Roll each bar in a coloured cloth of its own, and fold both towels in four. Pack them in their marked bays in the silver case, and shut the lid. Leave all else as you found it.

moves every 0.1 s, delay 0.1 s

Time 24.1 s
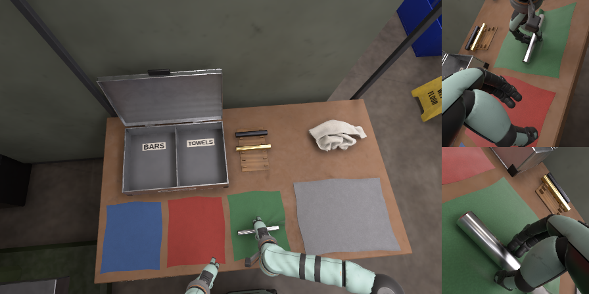C570 R538756258503600501486500599031t513518604i518561605m503561605e607683217 L494728223494599488459486410037t512485604i518436605m504436605e424693169

R502486498 L510507505502497499500t500495500i500503500m500502500
R503484497499500502500 L513510507503497499500t501485497i500511498m500506499
R505483497499499502500 L516512509504497499500t500499500i500501500m500500501
R513488493500496502500 L521514510504496499500t500504501m500500501
R523494488500493501500 L526516512504495499500
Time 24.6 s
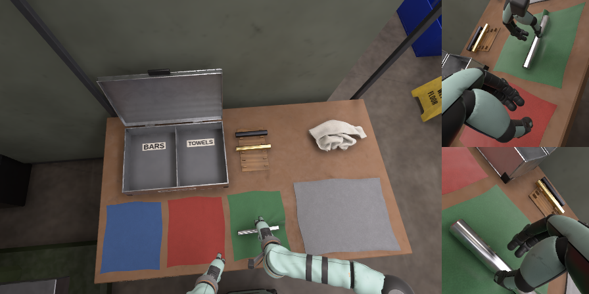C570 R539749258501600500485500599031t513518604i518561605m503561605e611679216 L500734226496600491462491408019t513474603i518445604m504441605e428699173

R528498486500491500500 L530516514504495499500t500505501
R529499485500490500500 L531516514504495499500
R529500485499490500500 L530517513504494499500
R527501486499491500500 L528517512504495499500
R519505488500493500500 L522516509503496499500
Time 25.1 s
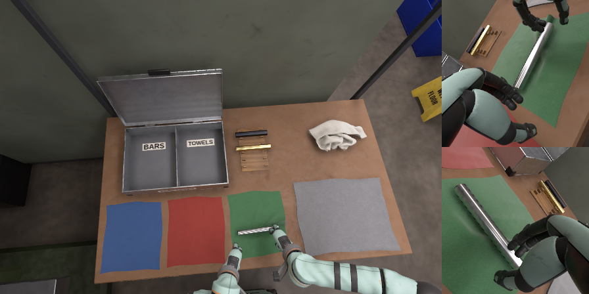C570 R554748250499600500467500594031t513518604i518561605m503561605e628676213 L517745235499600498473498404031t513482605i518439605m504439606e441709183

R511508491500496499500 L515514506502497499500
R506509493499498499500 L510512504501498500500
R503507495500498500500 L507510503500498500500
R501505496 L505507502
R501503497 L503503500
